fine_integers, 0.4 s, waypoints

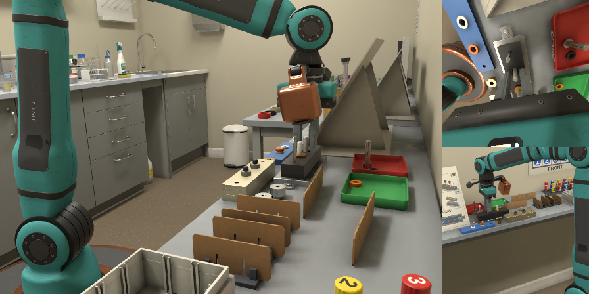R 495 392 59, 0 0 -100, 92 39 0, 20. Camera 952 -253 244, -73 65 -24, 67 74 -4
49450,39204,5927,-17312,-26215,54,1959

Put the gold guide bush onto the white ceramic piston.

49418,39206,8188,-17310,-26210,37,1960
